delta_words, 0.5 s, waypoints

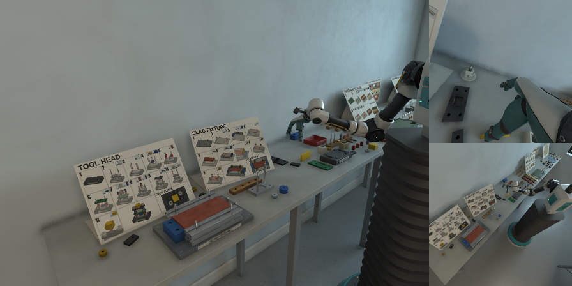R 432 520 1474, -14 99 1, -31 -5 95, 96, tips 15 -12 123, 24 106 124, 6 106 125, -10 40 66, -21 39 60. Base. Camera 664, -1 35 94, 100 4 0

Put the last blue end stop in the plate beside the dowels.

R right 1t500500500i500500500m500500500r500500500l500500500 B467446485
